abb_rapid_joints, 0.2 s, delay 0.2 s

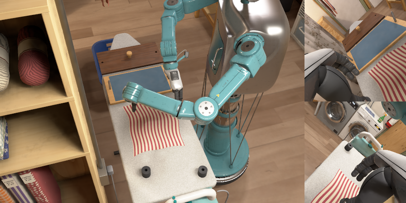R joints 81 -13 -89 75 87 -55 -16, 326 231 1065, 1 0 -100, -20 98 0, 51, tips 15 14 124, 21 80 125, 4 80 125. L joints 64 48 -52 76 97 -77 -54, 525 276 1065, 1 0 -100, -29 96 0, 50, tips 15 -14 124, 21 -80 125, 4 -80 125. Torso joints 420. Base. Camera 439 1228 2224, 0 -64 -77, -100 1 -1
T_ROB_R: MoveAbsJ [81.4,-12.9,-88.6,75.1,87.5,-55.2,-16.5], vmax, fine, tool0;
T_ROB_R: g_MoveTo 50.6;
T_ROB_R: Set_thumb [15.2,14.2,124.2];
T_ROB_R: Set_index [21.1,79.5,125.2];
T_ROB_R: Set_middle [4.2,80.2,125.3];
T_ROB_L: MoveAbsJ [63.5,47.9,-52.1,76.0,96.9,-76.5,-54.5], vmax, fine, tool0;
T_ROB_L: g_MoveTo 50.5;
T_ROB_L: Set_thumb [15.3,-14.3,124.2];
T_ROB_L: Set_index [21.1,-79.5,125.2];
T_ROB_L: Set_middle [4.3,-80.1,125.3];
Set_torso [419.9];
Set_base [0.0,0.0,0.0];

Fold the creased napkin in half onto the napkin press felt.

T_ROB_R: MoveAbsJ [74.8,-13.3,-81.0,76.8,77.5,-62.6,-15.9], vmax, fine, tool0;
T_ROB_R: g_MoveTo 50.9;
T_ROB_R: Set_thumb [14.7,13.8,123.7];
T_ROB_R: Set_index [21.0,79.6,125.1];
T_ROB_R: Set_middle [4.2,80.1,125.4];
T_ROB_L: MoveAbsJ [58.6,46.2,-42.7,78.4,91.5,-80.4,-53.3], vmax, fine, tool0;
T_ROB_L: g_MoveTo 50.8;
T_ROB_L: Set_thumb [14.8,-13.8,123.7];
T_ROB_L: Set_index [21.0,-79.6,125.1];
T_ROB_L: Set_middle [4.2,-80.0,125.3];
Set_torso [380.3];
Set_base [-0.2,-0.1,0.0];
